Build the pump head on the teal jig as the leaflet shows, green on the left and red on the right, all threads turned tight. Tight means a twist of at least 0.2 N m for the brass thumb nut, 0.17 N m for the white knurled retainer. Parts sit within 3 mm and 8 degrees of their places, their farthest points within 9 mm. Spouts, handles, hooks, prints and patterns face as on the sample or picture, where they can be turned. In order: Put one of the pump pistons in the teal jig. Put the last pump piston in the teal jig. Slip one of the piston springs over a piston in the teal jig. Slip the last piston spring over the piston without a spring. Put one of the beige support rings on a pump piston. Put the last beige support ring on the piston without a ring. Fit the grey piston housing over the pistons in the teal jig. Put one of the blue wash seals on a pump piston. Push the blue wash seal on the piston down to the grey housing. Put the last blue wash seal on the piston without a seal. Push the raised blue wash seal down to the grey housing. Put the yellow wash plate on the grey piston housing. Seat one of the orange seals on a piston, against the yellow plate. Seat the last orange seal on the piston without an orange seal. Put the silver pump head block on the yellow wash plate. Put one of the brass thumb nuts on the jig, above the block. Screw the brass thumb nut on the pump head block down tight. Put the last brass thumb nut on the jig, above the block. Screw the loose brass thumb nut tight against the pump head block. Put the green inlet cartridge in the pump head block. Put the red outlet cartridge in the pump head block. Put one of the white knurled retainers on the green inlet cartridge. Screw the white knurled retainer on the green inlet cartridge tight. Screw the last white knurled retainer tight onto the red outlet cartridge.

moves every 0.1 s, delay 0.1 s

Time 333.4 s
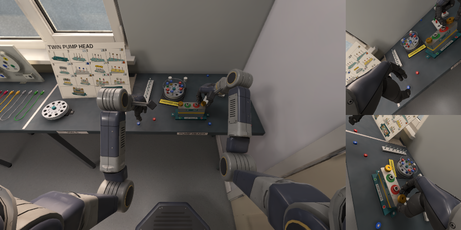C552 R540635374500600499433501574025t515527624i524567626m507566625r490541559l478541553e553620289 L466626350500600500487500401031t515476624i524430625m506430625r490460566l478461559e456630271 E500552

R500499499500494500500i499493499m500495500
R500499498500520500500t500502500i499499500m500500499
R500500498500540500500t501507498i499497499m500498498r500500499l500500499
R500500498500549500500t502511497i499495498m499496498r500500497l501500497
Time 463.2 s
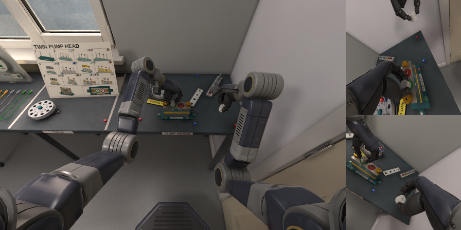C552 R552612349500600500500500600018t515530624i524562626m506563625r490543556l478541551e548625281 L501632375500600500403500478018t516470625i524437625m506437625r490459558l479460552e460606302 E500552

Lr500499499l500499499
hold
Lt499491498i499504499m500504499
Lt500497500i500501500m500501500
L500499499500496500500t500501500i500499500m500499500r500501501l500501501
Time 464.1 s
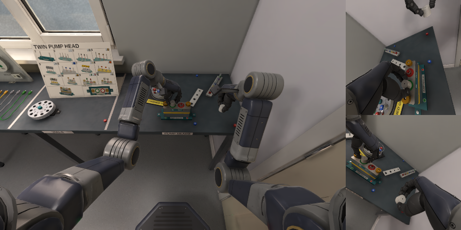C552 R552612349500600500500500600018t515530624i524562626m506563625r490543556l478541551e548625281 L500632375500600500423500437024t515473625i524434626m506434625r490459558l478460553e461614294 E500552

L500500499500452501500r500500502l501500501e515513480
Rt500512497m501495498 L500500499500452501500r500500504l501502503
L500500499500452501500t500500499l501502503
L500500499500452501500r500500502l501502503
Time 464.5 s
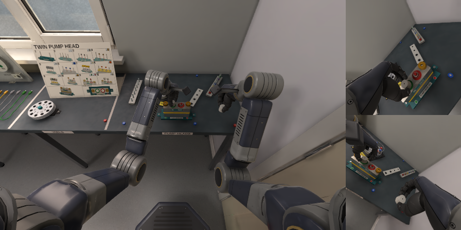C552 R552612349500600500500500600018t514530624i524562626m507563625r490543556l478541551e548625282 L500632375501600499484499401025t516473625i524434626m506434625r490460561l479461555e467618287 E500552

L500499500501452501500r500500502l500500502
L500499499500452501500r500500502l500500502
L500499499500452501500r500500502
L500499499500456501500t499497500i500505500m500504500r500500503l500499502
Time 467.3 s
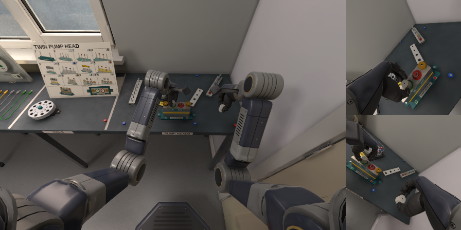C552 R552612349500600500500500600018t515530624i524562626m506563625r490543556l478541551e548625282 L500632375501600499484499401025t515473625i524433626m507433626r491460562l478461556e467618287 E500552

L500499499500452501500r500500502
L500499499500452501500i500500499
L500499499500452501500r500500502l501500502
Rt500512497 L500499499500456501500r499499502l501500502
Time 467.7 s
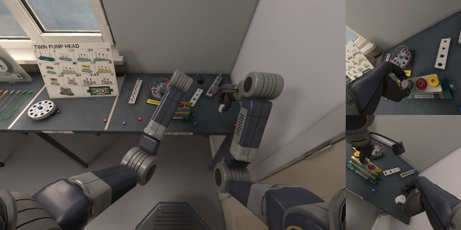C552 R552612349500600500500500600018t515530624i524562626m506563625r490543556l478541551e548625282 L500632375501600500553499415025t515473625i524433625m507433626r491461564l478461558e477612290 E500552

L500498499501472501500
Ll500500501
hold
hold
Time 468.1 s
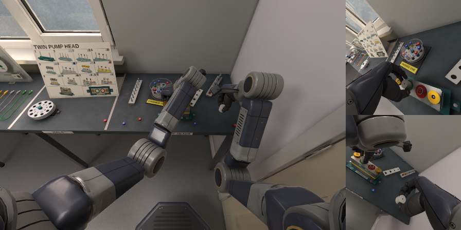C552 R552612349500600500500500600018t514530624i524561626m506563625r490543556l478541551e548625281 L500631375500600500572500431025t515473625i524433625m507433626r490460566l479461559e481607292 E500552

L499500499t500494500i500504500m500506500
L499500499500504500500
L499500499499520500500t500497500i500504500m500506500
L499500499499538499500t500500499i500505500m500501499
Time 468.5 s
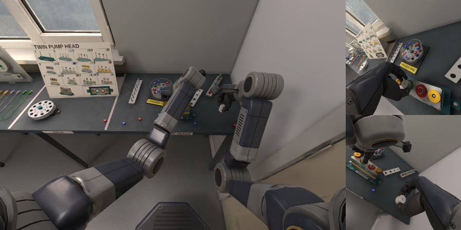C552 R552612349500600500500500600018t514530624i524561626m506563625r490543556l478541551e548625282 L500632375500600500563500422020t515471625i524436625m507437626r490460566l479461559e479610291 E500552

L500500499500547499500t500494499i500501500m500503499
L500500499500548499500t500489497i499502499m500505498r500500499l500500499
L500500498500548500500t500485496i499504498m499507497r500500497l501500497
L500500499500548500500i499505498
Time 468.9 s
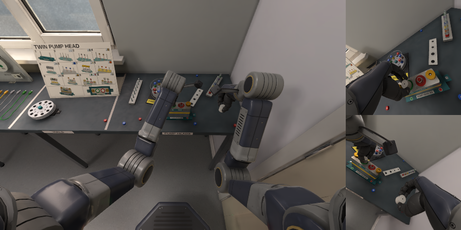C552 R552612349500600500500500600018t514530624i524561626m506563625r490543556l478541551e548625282 L501632375500600499497499400018t516470625i523436625m506437626r490460565l479461558e469618287 E500552

Rt502512497 L500500499500548499500r500500497l501499497
L500499499500548499500r500500497l501500498
L500499499500548499500l500500498
L500499499500548499500r500500497l500500498
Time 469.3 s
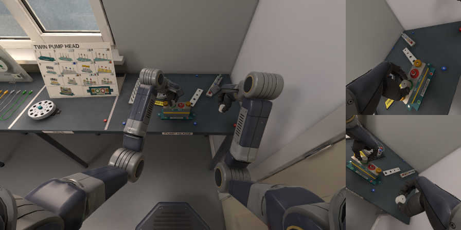C552 R552612349500600500500500600018t514530624i524561626m506563625r490543556l478541551e548625282 L501632375499600499432499427018t516470625i523437625m506438625r490460561l479460555e463616292 E500552

L500499499500548499500
L500499499500545499500t499490497i500504499m500505498l500500499
L500499499500528499500t499497500i500501500m500502500r500500501
L500499499500506499500t500501500i500499500m500499500l500500501
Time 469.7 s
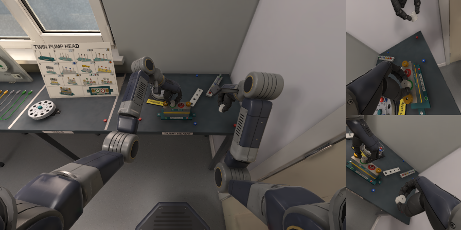C552 R552612349500600500500500600018t514530624i524561626m506563625r490543556l478541551e548625281 L500632375500600499403499478018t517470625i524437625m506438626r490460559l478460554e460606302 E500552

L500499498501481500500t500502500i500498500m500498500
L500500498501462501500t499502500i500497500m500497500
L500500498500454500500
L500499499500452500500t500501500i499500500
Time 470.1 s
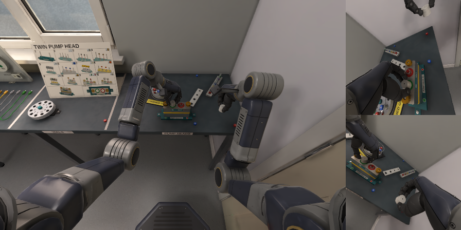C552 R552612349500600500500500600018t514530624i524561626m506563625r490543556l478541551e548625282 L500632375500600500423500437024t516473625i524434625m506435626r490460560l478460554e461614294 E500552

L500499499500452501500i500501500m500499500r500500502l500500502
L501499499500452501500t499500499l501501503e517507485
L500499500501452501500i500499500r500500502
L500500499500452501500i500499500r500500502l501501502
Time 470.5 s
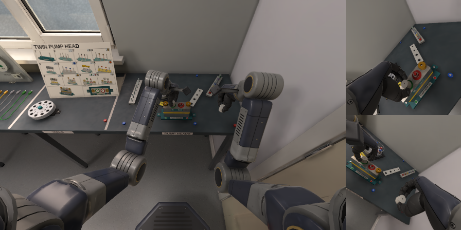C552 R552612349500600500500500600018t514530624i524561626m506563625r490543556l478541551e548625282 L501632375500600499475500403024t516473625i524434625m506434626r490460562l478461557e465618288 E500552

L500499499500452501500r500500502l500500502
L500499499500452501500r500500502
L500499500500452501500r500500502
L500499499500455501500t500497500i500504500m501505499l500500501
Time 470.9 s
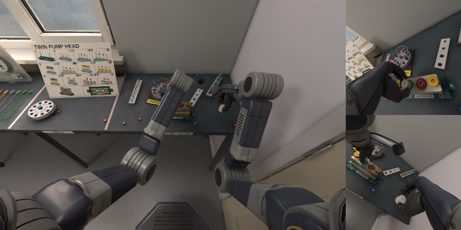C552 R552612349500600500500500600018t514530624i524561626m506563625r490543556l478541551e548625282 L500632375501600499553499415025t515473624i524433625m506434626r490460565l478461559e477612290 E500552

L499499498501472501500t500496500m501506499
L499499499501494500500t500496500i500505500
L499500499500519500500t500501500i500505500m500500499
L499500499499538500500t500496499i500501499m499502499
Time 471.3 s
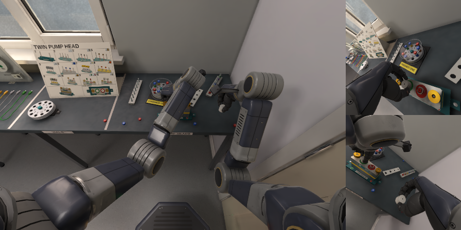C552 R552612349500600500500500600018t514530624i524561626m506563625r490543556l478541551e548625281 L500632375500600500568500427020t515472625i524437626m507437626r490460566l478461560e480608292 E500552

L500500498499547499500t500491498i499502499m499504499r500499498l501500498
L500500498500548499500t500487497i499504498m500506498r500500497
L500499499500548499500t500489497i499506498r500500497l501499497
L500499499500548499500r500500497
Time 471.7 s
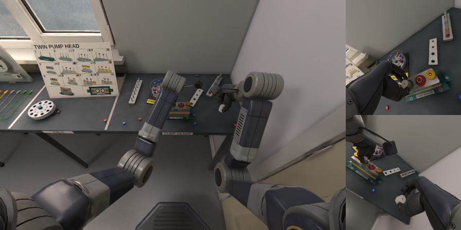C552 R552612349500600500500500600018t514530624i524561626m506563625r490543556l478541551e548625282 L501632375500600499497499400018t517470624i524437625m506437625r490460563l479461557e469618287 E500552

L500499499500548499500t498490497r500500497l501500498
L501499499500549499500r500500497l500500498
L501499498500549499500
L500499498500548499500t494490497m500503499r500500497l500500498
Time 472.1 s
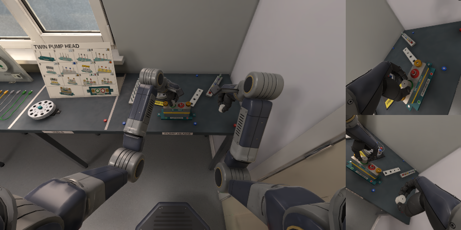C552 R552612349500600500500500600018t514530624i524561626m506563625r490543556l478541551e548625281 L500632375500600499432499426017t520470624i524437625m506439625r490460560l479460555e463616292 E500552

L501499498500548499500
L501498498500546499500t491491497r500499498l500499498
L499498499501529499500
L498498501501510499500t490491497i500502500m500505498r499499499l500499498
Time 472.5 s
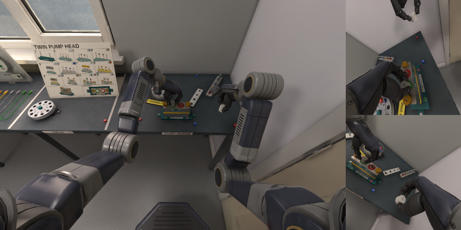C552 R552612349500600500500500600018t514530624i524561626m506563625r490543556l478541551e548625282 L501632375499600499403499475016t521469624i523439624m506438625r490460558l479460553e460608301 E500552

hold
Lr500499499l500499499
L500499499500500500500
hold
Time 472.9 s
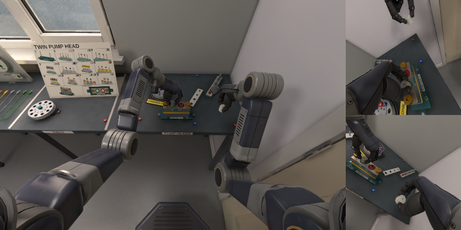C552 R552612349500600500500500600018t514530624i524561626m506563625r490543556l478541551e548625282 L501632375500600499402500479016t520469624i524440625m506437625r490458557l478458551e459606302 E500552

Li500501499r499499499
hold
L500499499500500500500
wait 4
L499499500t496496499m500503499
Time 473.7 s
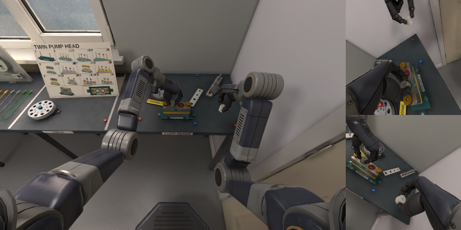C552 R552612349500600500500500600018t514530624i524561626m506563625r490543556l478541551e548625282 L501632374501600499402500479016t519469624i524439624m506437625r489458556l478458551e460606302 E500552

L499499502501496501500t501500500i500499500m500501500
L499499502501481501500t500502500i500498500m500499500
L499499501501464501500t499503500i500497500m500497500
L499500499500456500500t498503500i500497500m500496500
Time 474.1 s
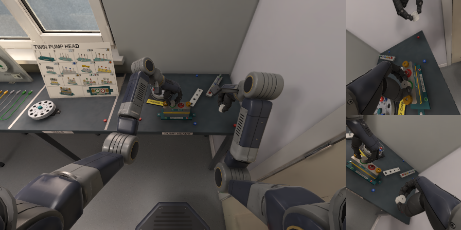C552 R552612349500600500500500600018t514530624i524561626m506563625r490543556l478541551e548625281 L500632375500600500412500453021t520472624i524437624m506436625r489458556l478458551e460611298 E500552

L500500499500455500500i500497500m500496500
L500499499500456501500m500497500r500500501
L501499499500456501500t498501500i500498501r500500503l501502502
L500500499501455501500t497501500i500498501r500501504l501503503
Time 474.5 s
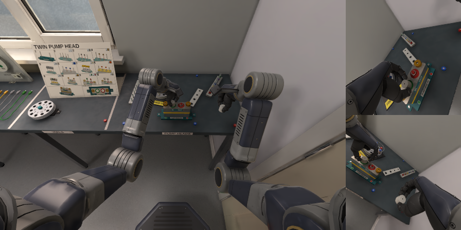C552 R552612349500600500500500600018t514530624i524561626m506563625r490543556l478541551e548625282 L500632375500600499460500408026t519474624i524434625m506432625r490458557l478459552e464618289 E500552

Rt503512497 L500500498500455501500t497502500i500498501r500502507l500502505
L500499498500455501500i500498500l500501504
L500499499500458501500t498501500m501499500r500501505
L500499499501474501500l501500502
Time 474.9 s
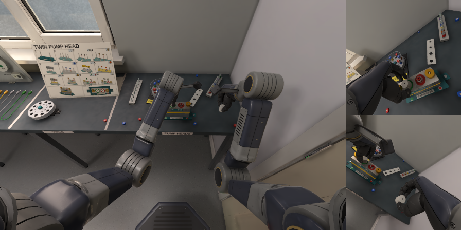C552 R552612349500600500500500600018t516530624i524562626m506563625r490543556l478541551e548625282 L500632375500600500525500403029t516475624i524431625m506431625r490460564l478461557e472616288 E500552

L500499499501491500500l501500502
hold
Ll500500502
L499500499t500496500i500504500m500505500
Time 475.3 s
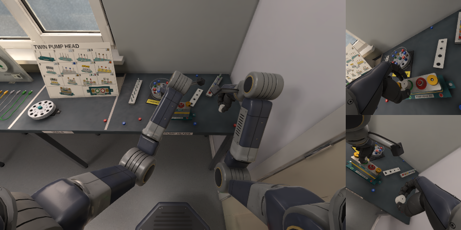C552 R552612349500600500500500600018t516530624i524562626m506563625r490543556l478541551e548625282 L501631375500600501532500405030t515476624i524431625m507430625r490460566l479461559e473615288 E500552

L498500499
L496501499499500500500t500496500i500504500m500505500
Rt500512497 Lt500496500i500505500m500506500
Lt500501500m500505500
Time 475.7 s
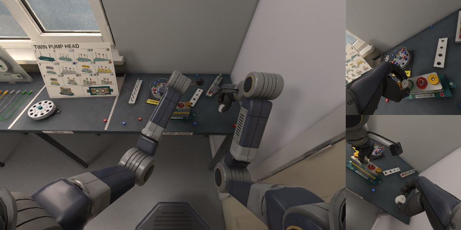C552 R552612349500600500500500600018t515530624i524562626m506563625r490543556l478541551e548625282 L500632375500600500532500405021t515472624i524436625m507437626r490460566l478461560e472615288 E500552

Li499500500m500506500
Lt500494498i499503499m499503498
Lt502479494i498509497m499508496r500499498l501499498
Lt502474491i498513496m499511494r500500497
Lt502476492l501499497
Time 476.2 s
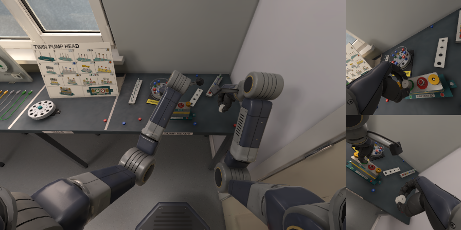C552 R552612349500600500500500600018t515530624i524561626m506563625r490543556l478541551e548625281 L500632375500600499532499405017t515470624i524437625m506440625r490460565l479461559e472615288 E500552

Li498513496m500511495r500500497
L499499499t502476492r500500497l501500498
Lt503475491i498514495m499511495l500500498
Lr500500497l500500498
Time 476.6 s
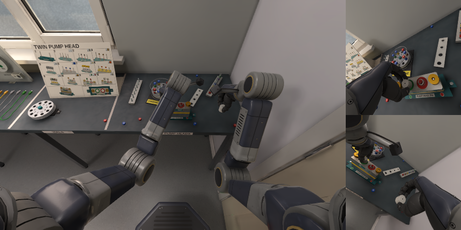C552 R552612349500600500500500600018t515530624i524561626m506563625r490543556l478541551e548625282 L500632375500600500532500405016t515470624i524437625m506440625r490460561l479460555e472615288 E500552

hold
Lr500499497l500499498
L499499499500505500500t503474490m500511495l500499498
L499499499500510500500t503473490i498515495r500499498l500499498
L499499499501511500500t502473489m500511494l500499498
